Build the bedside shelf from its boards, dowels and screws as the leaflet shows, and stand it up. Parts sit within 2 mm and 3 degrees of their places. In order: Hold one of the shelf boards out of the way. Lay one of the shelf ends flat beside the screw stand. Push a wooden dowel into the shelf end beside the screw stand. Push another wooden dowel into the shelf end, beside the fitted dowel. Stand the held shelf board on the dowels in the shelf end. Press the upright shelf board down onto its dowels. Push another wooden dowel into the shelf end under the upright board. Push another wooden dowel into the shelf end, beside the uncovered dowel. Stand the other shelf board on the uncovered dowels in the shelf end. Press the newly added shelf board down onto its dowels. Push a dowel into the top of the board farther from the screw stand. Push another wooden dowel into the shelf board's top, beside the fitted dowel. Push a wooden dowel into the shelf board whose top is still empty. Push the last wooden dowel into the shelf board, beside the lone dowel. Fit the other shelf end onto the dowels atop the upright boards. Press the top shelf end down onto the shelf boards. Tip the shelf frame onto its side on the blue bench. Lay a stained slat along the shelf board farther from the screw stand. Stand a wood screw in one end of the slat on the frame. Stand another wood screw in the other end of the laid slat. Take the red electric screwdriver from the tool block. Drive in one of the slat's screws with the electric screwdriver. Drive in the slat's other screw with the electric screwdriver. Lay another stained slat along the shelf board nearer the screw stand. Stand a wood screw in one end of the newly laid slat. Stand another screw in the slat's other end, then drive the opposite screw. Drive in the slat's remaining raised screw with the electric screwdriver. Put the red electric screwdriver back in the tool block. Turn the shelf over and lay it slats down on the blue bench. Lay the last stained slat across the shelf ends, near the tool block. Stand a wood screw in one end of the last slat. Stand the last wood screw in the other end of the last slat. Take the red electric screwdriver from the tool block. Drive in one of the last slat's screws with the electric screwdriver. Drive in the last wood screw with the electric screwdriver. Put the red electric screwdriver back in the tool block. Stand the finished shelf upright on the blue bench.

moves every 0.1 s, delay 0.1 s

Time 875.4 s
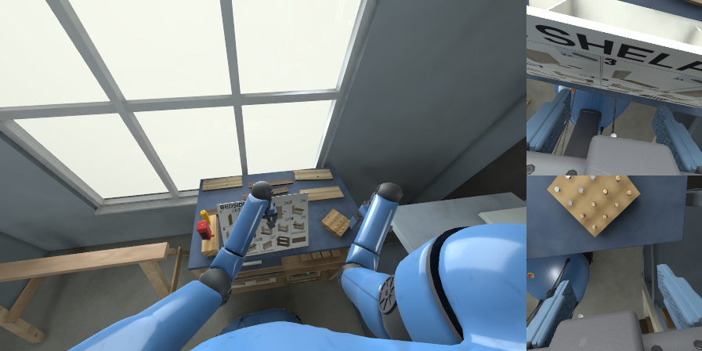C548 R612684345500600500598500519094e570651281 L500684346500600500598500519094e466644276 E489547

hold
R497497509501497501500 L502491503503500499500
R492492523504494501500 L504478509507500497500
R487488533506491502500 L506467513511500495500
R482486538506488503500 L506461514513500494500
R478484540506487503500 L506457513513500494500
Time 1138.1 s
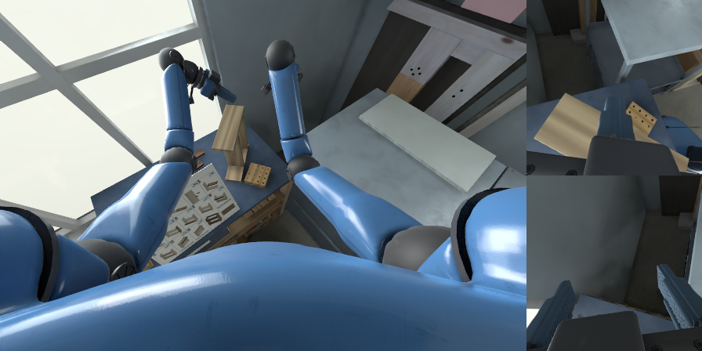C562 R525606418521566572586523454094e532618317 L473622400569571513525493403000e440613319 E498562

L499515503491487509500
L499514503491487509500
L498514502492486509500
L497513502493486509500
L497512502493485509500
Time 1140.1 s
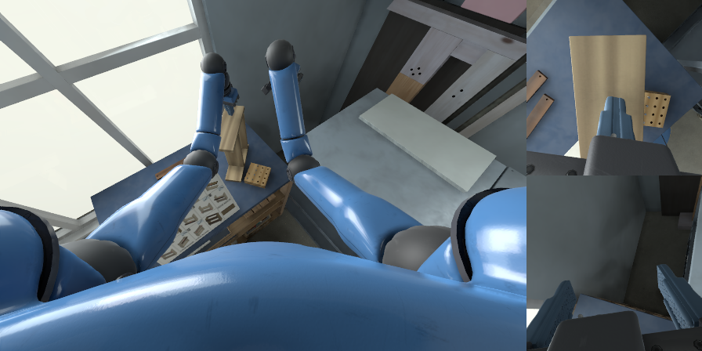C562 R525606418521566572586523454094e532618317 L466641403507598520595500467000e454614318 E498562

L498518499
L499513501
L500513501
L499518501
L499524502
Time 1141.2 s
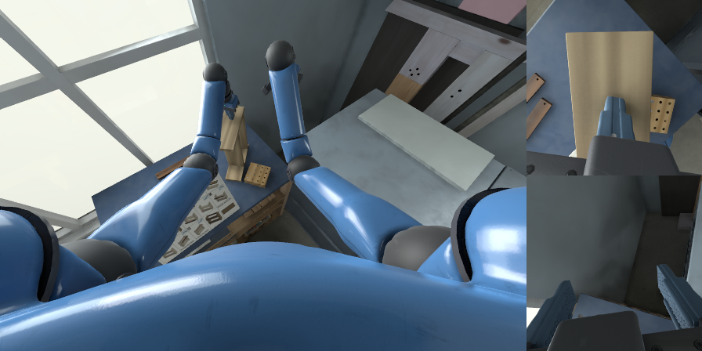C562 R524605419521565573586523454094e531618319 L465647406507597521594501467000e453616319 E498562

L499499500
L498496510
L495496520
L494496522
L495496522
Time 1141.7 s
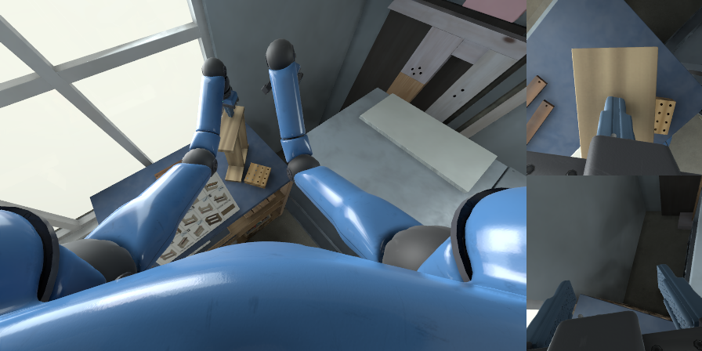C563 R525606418521566572586523454094e532618315 L464647407507598519594500467000e454612319 E498562

L495497524
L495500524
L496508517
L498516508
L499520503
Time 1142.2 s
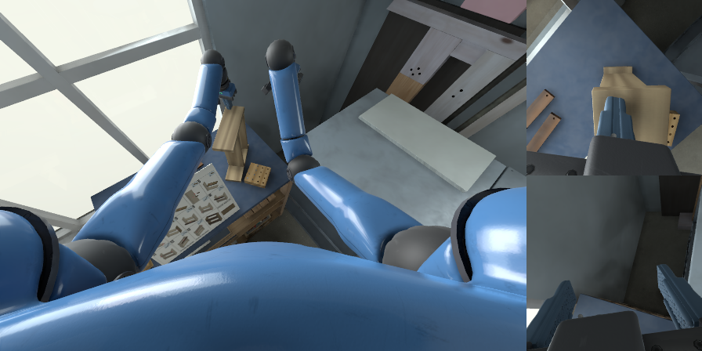C562 R525606418521566572586523454094e532618317 L461647420507598519594500467000e452595329 E498562

L499527501
L498528501
L498528503
hold
hold
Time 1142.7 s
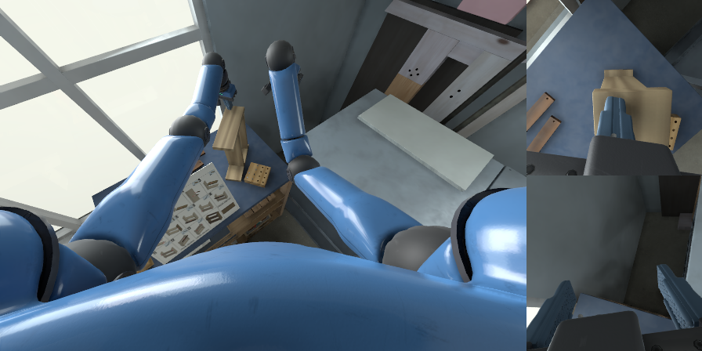C562 R524605419521565573586523455094e531618320 L461648423507597521594501467000e452592333 E498562

hold
hold
hold
L499512501
L500499497
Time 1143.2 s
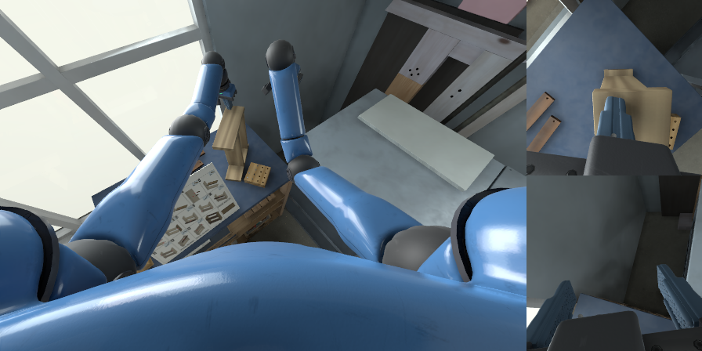C562 R524605419521565573586523454094e531618320 L461648423507598521594500467000e452592333 E498562

L503496488
L506496475
L508496465
L509496462
L508498465
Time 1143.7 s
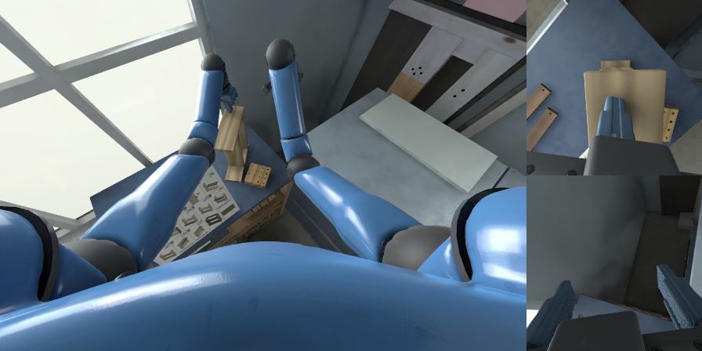C563 R525606418521566572586523454094e532618316 L463647410507598520594500467000e453609321 E498562

L507501470
L507502472
L507502472
L507501470
L507500469
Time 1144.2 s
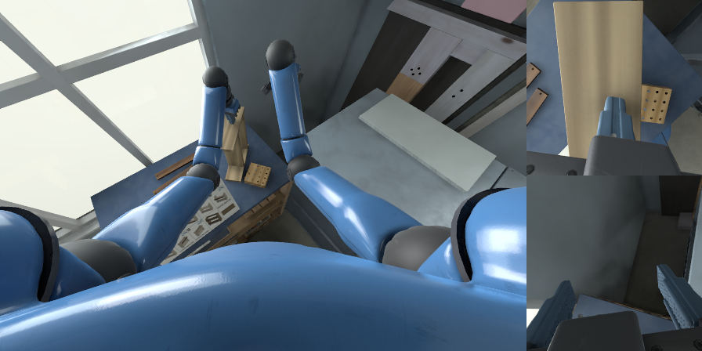C562 R525606418521566572586523454094e532618316 L468647392507598520594500467000e455626308 E498562

L505506480
L502514494
L500521500
L500527501
L500528502
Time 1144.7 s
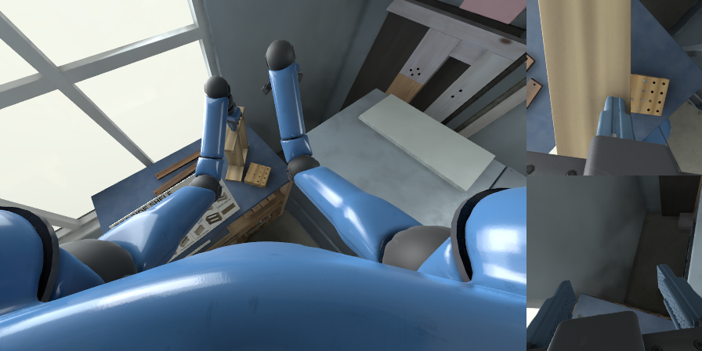C562 R525605418521566573586523454094e532618318 L469648388507597522594501467000e455629307 E498562

hold
hold
L500512500
L500499500
L502496511
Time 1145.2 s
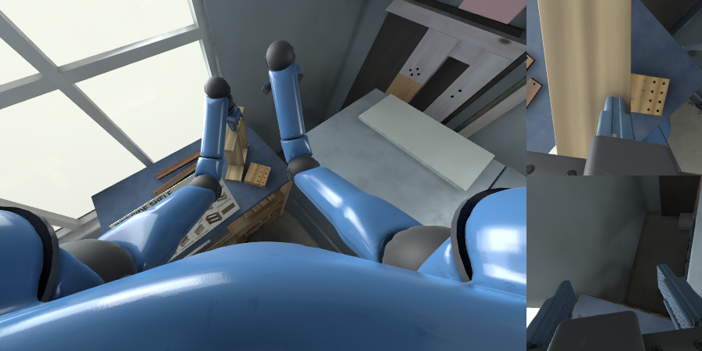C562 R525606418521566573586523454094e532618318 L469648388506598521595501467000e455629307 E498562

L504496523
L504496526
L504496526
L504498527
L504500530
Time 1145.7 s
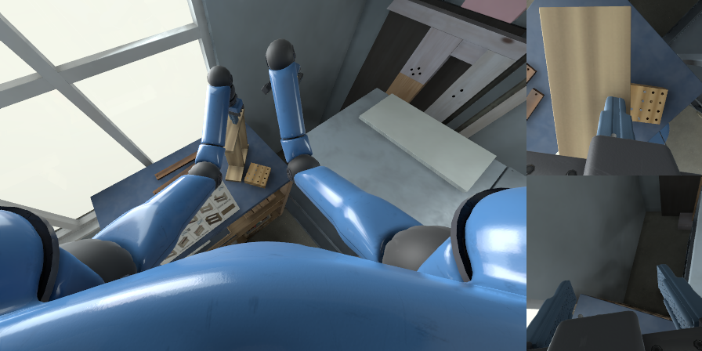C562 R525606418521566572586523454094e532618317 L470647398507598519594500467000e456620314 E498562

L504500531
L504500530
L504499529
L504499527
L502505517
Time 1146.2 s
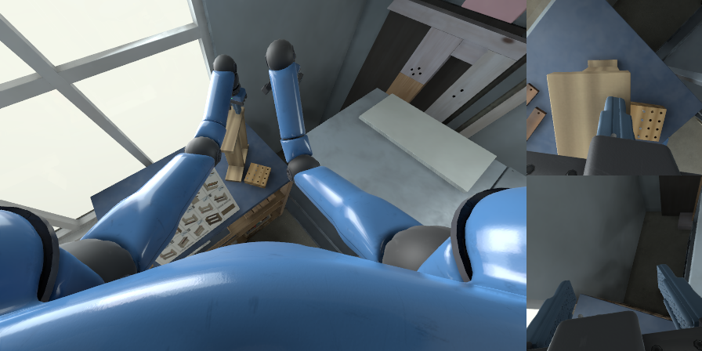C562 R525606418521566572586523454094e532618316 L473647414507598519594500467000e458603324 E498562

L500513506
L499521502
L499527503
L499528504
hold
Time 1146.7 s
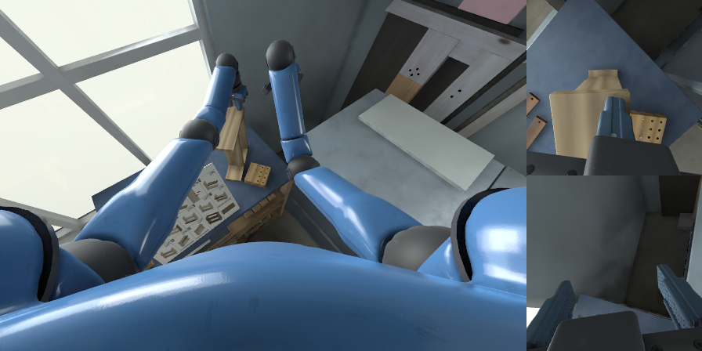C562 R525605419521565573586523454094e532618320 L473648421507597521594501467000e458594332 E498562

hold
hold
hold
hold
L499512500
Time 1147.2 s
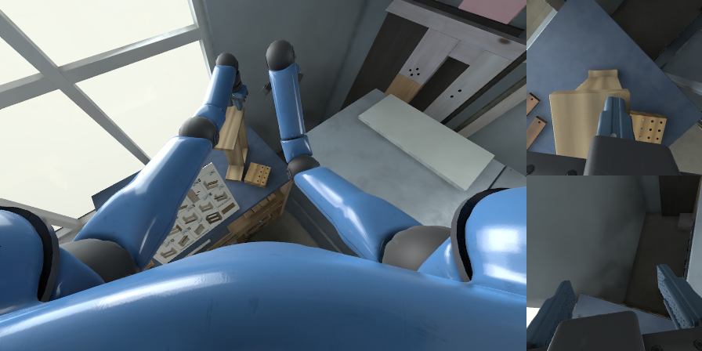C562 R525605419521565573586523454094e532618319 L473648421507598521594500467000e458593332 E498562

L499499497
L494496489
L488496477
L486496468
L485496466
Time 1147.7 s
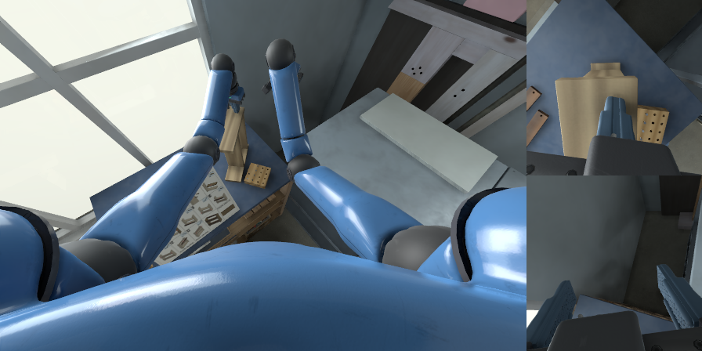C563 R525606417521566572586523454094e532618315 L470648411507598519594500467000e457605322 E498562

L485498469
L485501472
L485502475
L485502475
L485500473
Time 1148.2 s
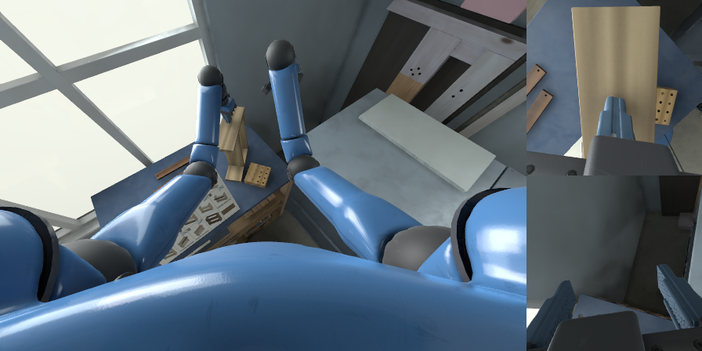C562 R525606418521566572586523454094e532618317 L462647396507598520594500467000e453621313 E498562

L486500472
L491507482
L497514495
L499520501
L499527502
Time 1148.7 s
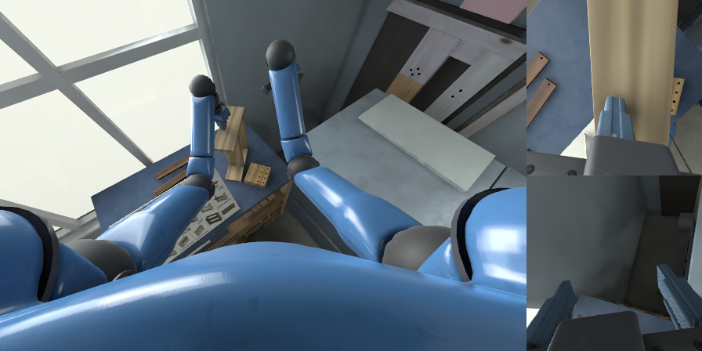C562 R525606418521566573586523454094e532618318 L457648389507597522594501467000e450629307 E498562

L499528502
hold
hold
hold
L499512500
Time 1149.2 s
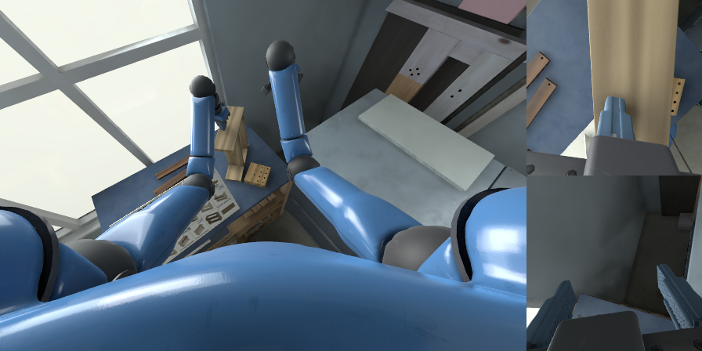C562 R524605418521565573586523454094e531618319 L457648390507597522594501467000e449629308 E498562

L500499501
L502496512
L503496523
L504496525
L505496526
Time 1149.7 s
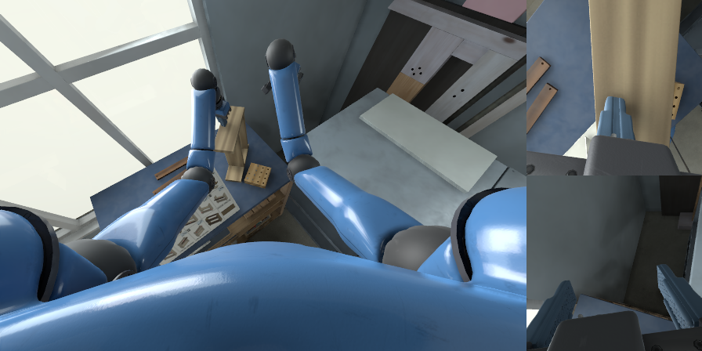C562 R525606418521566572586523454094e532618316 L458648394507598519594500467000e451625309 E498562

L505498528
L504500529
L503500531
L503500531
L503499529
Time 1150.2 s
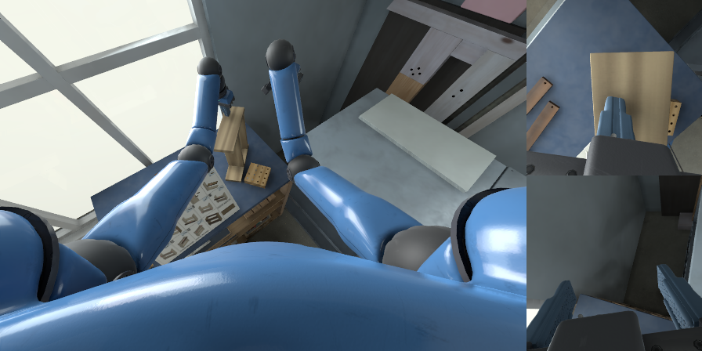C562 R525606418521566572586523454094e532618316 L460647411507598519594500467000e451611321 E498562

L503499526
L502505517
L501512507
L499520502
L499527503
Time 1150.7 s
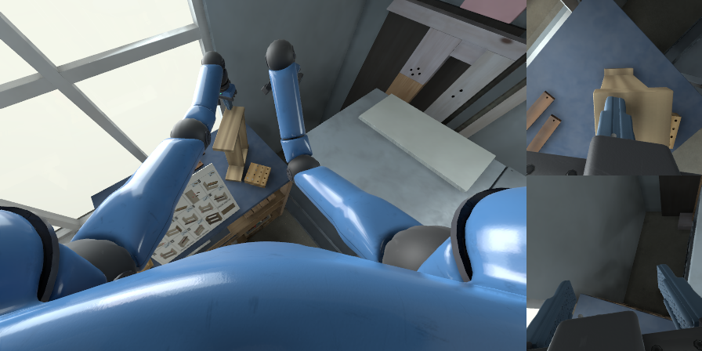C562 R525605418521566573586523454094e532618318 L461648421507598520594500467000e452594331 E498562

L499528504
hold
hold
hold
hold
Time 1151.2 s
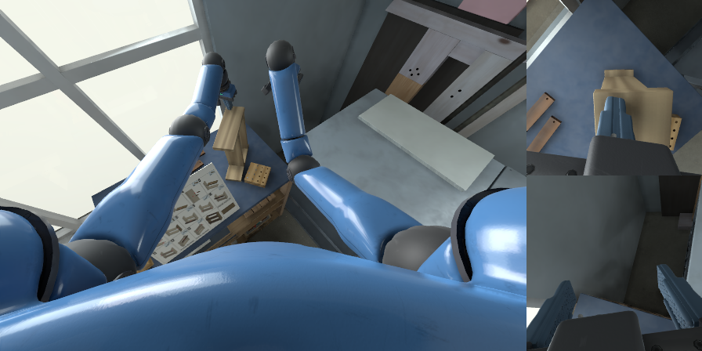C562 R525605418521565573586523454094e531618319 L461648423507598521594501467000e452592333 E498562

hold
L499512499
L500499496
L503496487
L506496475
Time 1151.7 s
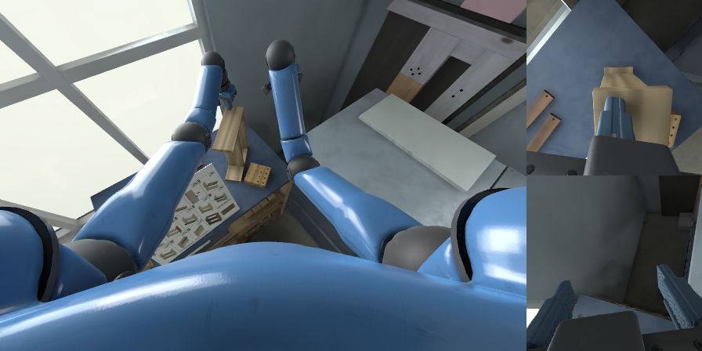C563 R525606417521566572586523454094e532618315 L462648417507598519594500467000e453600325 E498562

L508496465
L508495464
L507498466
L507501470
L507502472
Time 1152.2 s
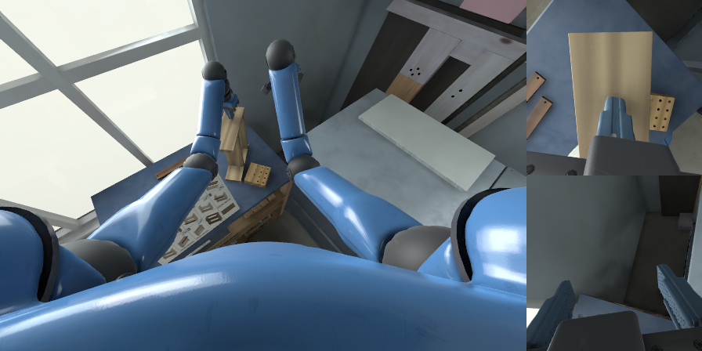C562 R525605418521566572586523454094e532618318 L465647402507598520594500467000e454616318 E498562

L507502472
L507501470
L507500470
L504506481
L501514494
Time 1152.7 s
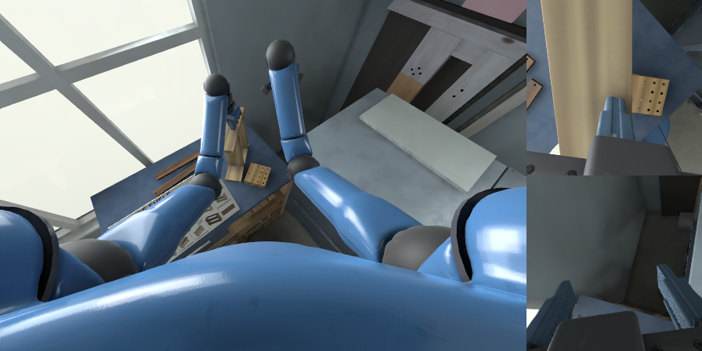C562 R525606418521566572586523454094e532618317 L469648386507598520594500467000e455628306 E498562

L500519501
L500526502
L499528502
hold
hold
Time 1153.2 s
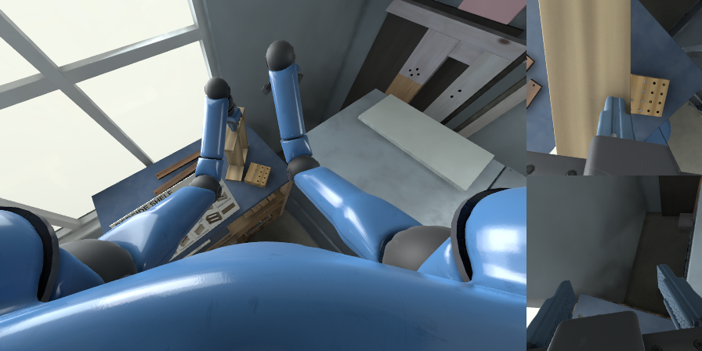C562 R525605419521565573586523454094e531618319 L469649389507597522595501467000e455629308 E498562

hold
L500512500
L500499500
L502496511
L503495523
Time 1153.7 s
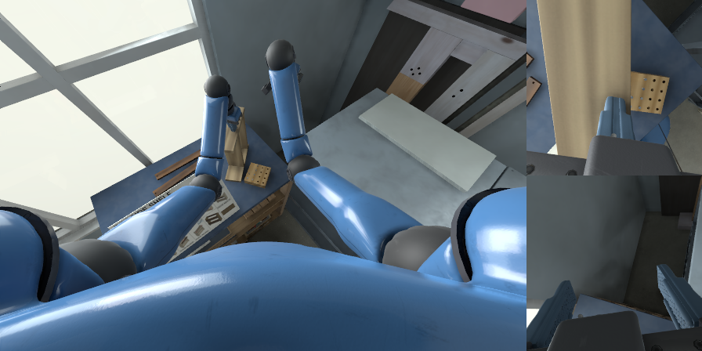C562 R525606418521566572586523454094e532618316 L469648387507598519594500467000e455629305 E498562

L504496526
L505497526
L504498528
L504499530
L503500531
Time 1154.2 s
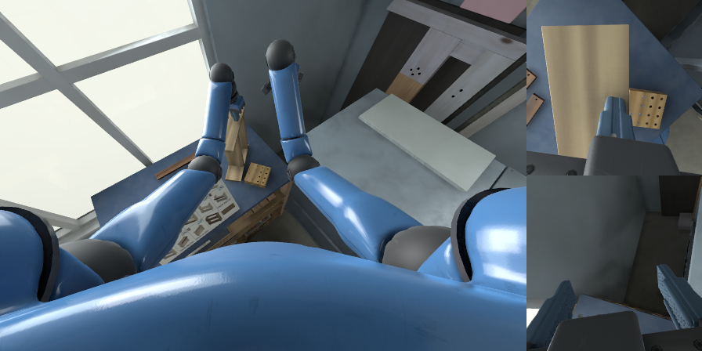C562 R525606418521566572586523454094e532618317 L471647403507598519594500467000e457618316 E498562

L503500530
L504499529
L504499527
L502505516
L500512506
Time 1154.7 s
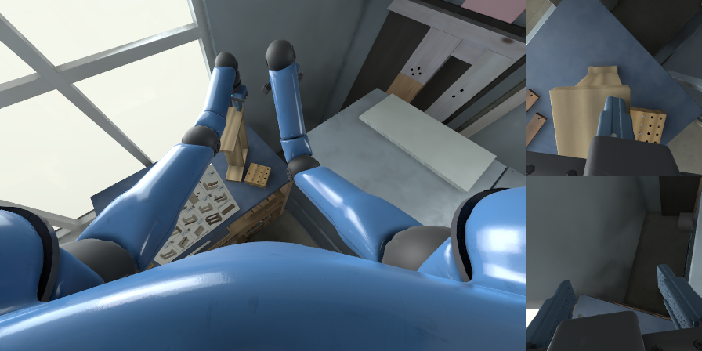C562 R525606418521566572586523454094e532618316 L473648418507598519594500467000e458598327 E498562

L499519503
L499526503
L499527503
hold
hold
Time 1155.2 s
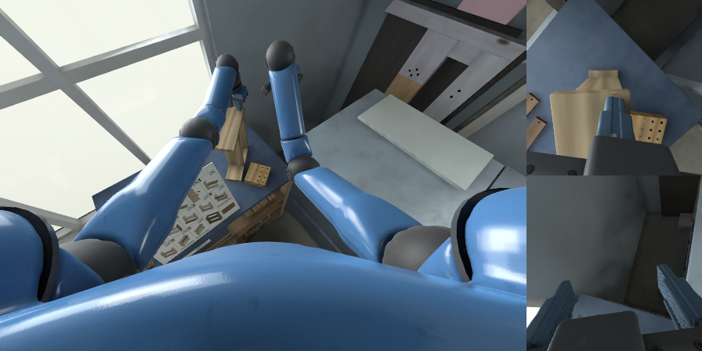C562 R525605419521565573586523455094e532618320 L473649422507597521594501467000e458593332 E498562

hold
hold
hold
hold
L499512501
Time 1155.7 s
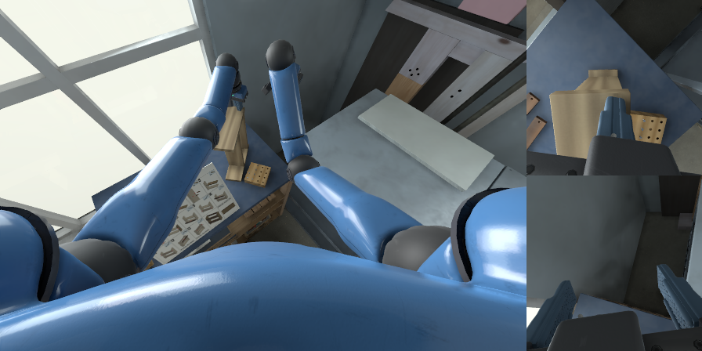C562 R525605419521565573586523454094e532618320 L473649421507598521594500467000e458593332 E498562

L499499498
L494496489
L488495477
L486496468
L485496466
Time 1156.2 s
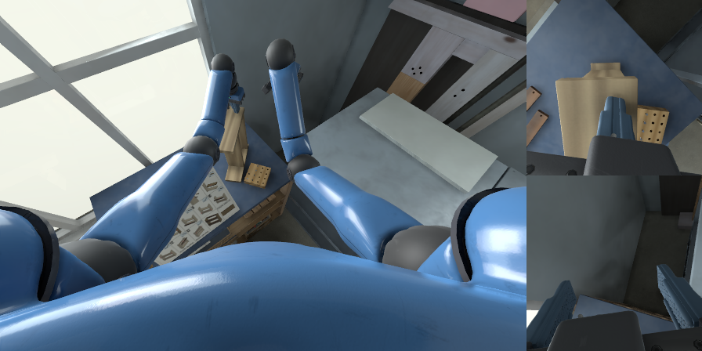C563 R525606417521566572586523454094e532618315 L470648411507598519594500467000e457605322 E498562

L485498469
L485501473
L485502475
L485502474
L485501472
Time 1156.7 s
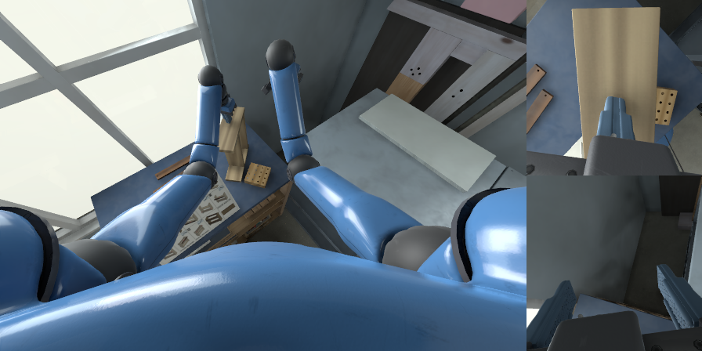C562 R525606418521566572586523454094e532618316 L462647396507598520594500467000e453621313 E498562

L486500473
L491506483
L496514494
L499519501
L499526502
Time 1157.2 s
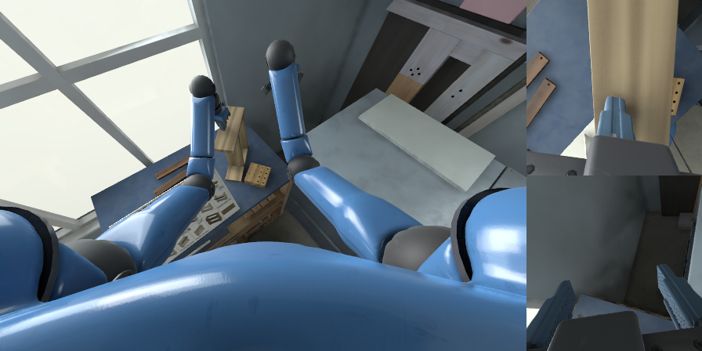C562 R525606418521566573586523454094e532618318 L457648389507597522594501467000e450629307 E498562

L499527502
hold
hold
hold
R514497509501502500500
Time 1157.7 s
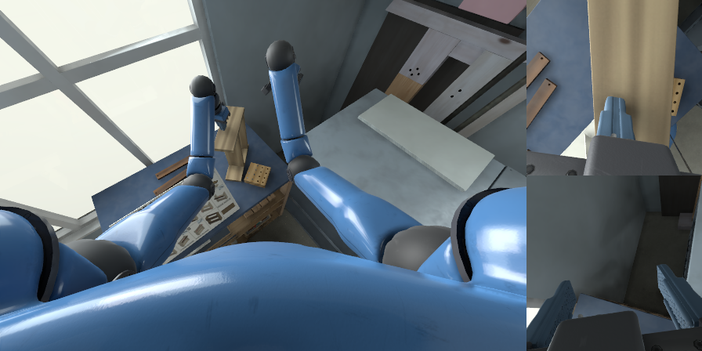C562 R524605418521566573586523454094e531618319 L457649390507597522594501467000e449629308 E498562

R531490511502505501500
R541487512503507501500
R545486511503508501500 L499527502
R547484509503508501500
R549483507504509501500
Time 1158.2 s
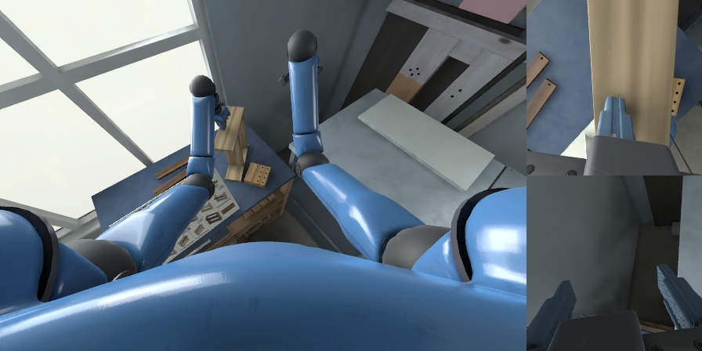C562 R544597421528562574580528447094e538617322 L457648390507597521594501467000e449629308 E498562

R550484505504509500500
R550483503504509500500
R550483501504509500500
R550483499504509500500
R550484497504509500500
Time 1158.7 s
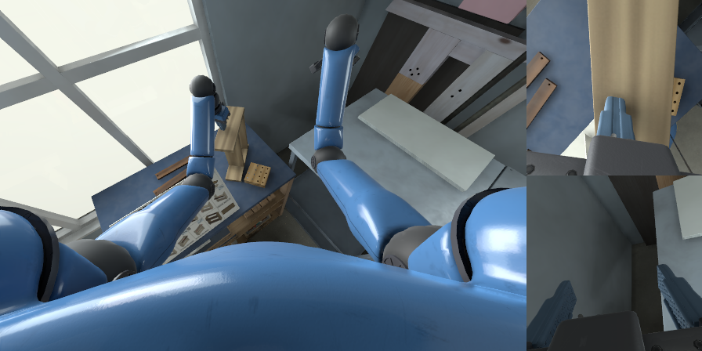C562 R574586419540556573569534437094e550615325 L457648390507597521594501467000e449629308 E498562

R549484496505509500500
R548483494505509500500
R548483491504509499500
R548483488504509499500
R547484487504509499500
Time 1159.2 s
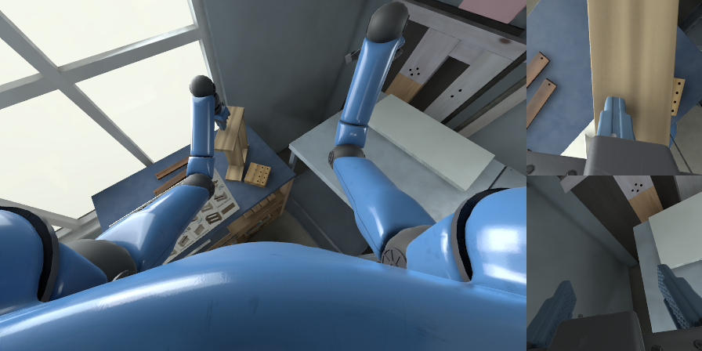C562 R602575411552549570558540429094e563613326 L457648390507597521594501467000e449629308 E498562

R546484485504509499500
R545484483504509499500
R544483481504510498500
R543483480504510498500
R542483478504509498500
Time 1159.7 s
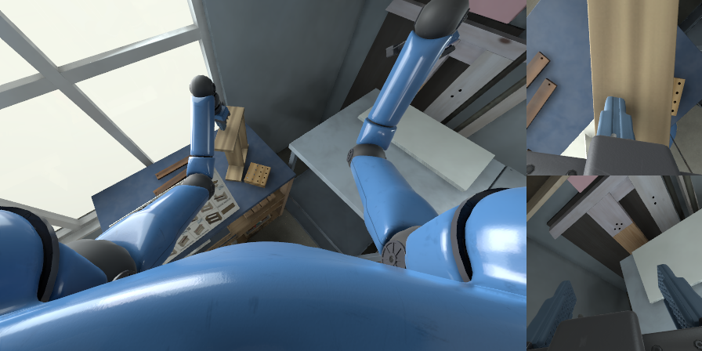C562 R629565398565542564546546424094e577611325 L457648390507597521594501467000e449629308 E498562

R540484476504509498500
R539484474504509498500
R538484472504509498500
R536484470504510498500
R534484469504510497500
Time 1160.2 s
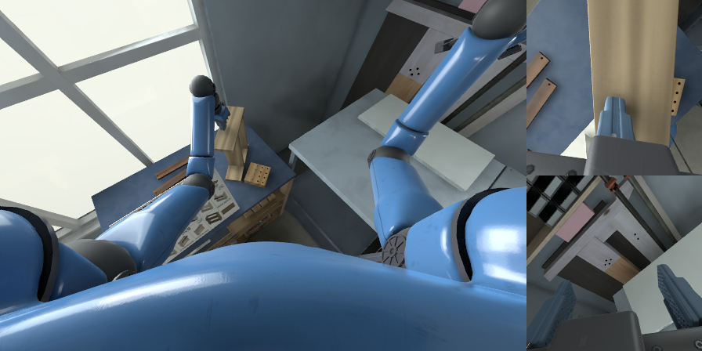C562 R652554379576534555534552422094e590608321 L457648390507597521594501467000e449629308 E498562

R533484468504509497500
R532483466503509497500
R530484464503510497500
R527484463504510497500
R525484462504510497500
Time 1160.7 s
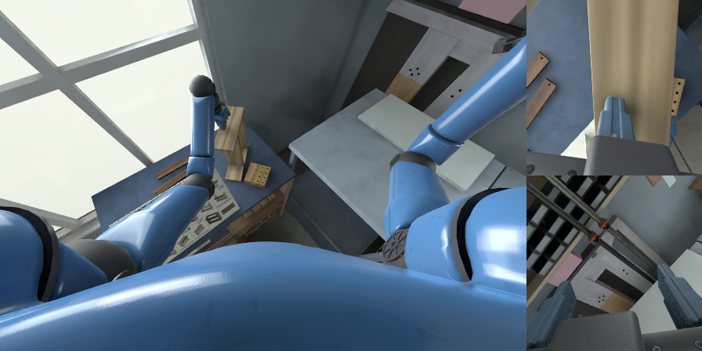C562 R671544355587526543522557421094e603606314 L457648390507597521594501467000e449629308 E498562

R524483460503510497500
R522484459503510496500
R519484459503510496500
R517484458503510496500
R515484457503510496500
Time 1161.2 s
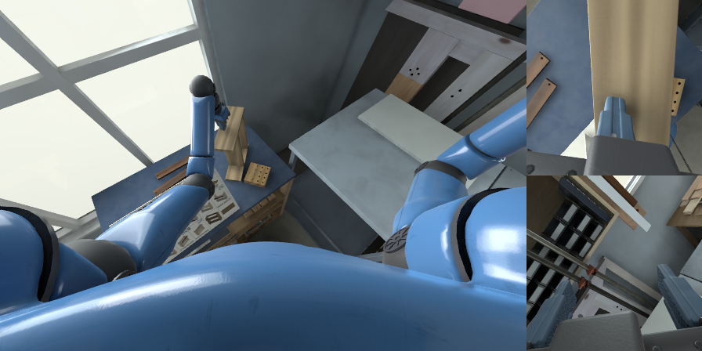C562 R685535328595517527511562422094e615603305 L457648390507597521594501467000e449629308 E498562

R512484456503510496500
R510484455503510495500
R507484455502510495500
R505485456502510496500
R502486459502509496500
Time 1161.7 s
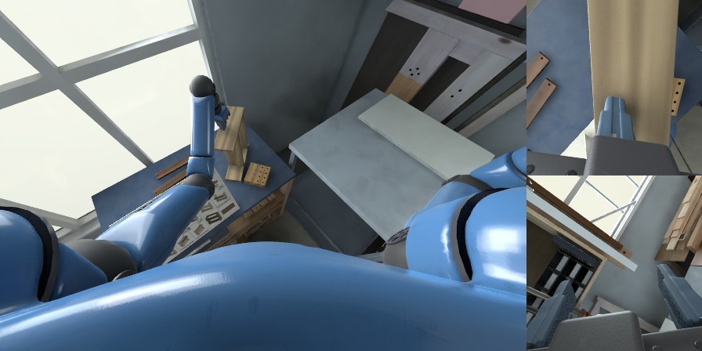C562 R692525299599508510502566425094e625601292 L457648390507597521594501467000e449629308 E498562

R500487462502509495500
R498488468501508496500
R497490476500506497500
R497494490500504498500
hold
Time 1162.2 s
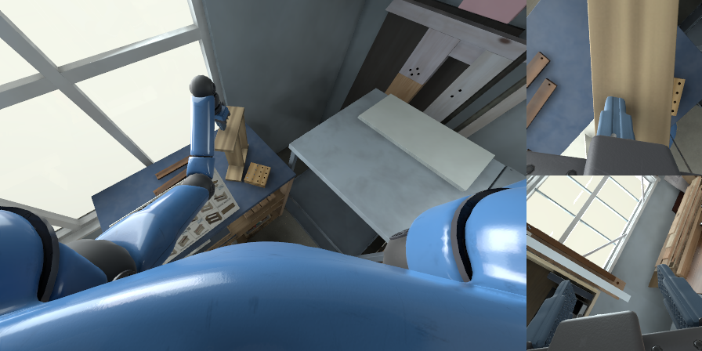C562 R693519277600501496496569428094e632599281 L457648390507597522594501467000e449629308 E498562

hold
hold
L499519501
L499510500
L500501499501500499500
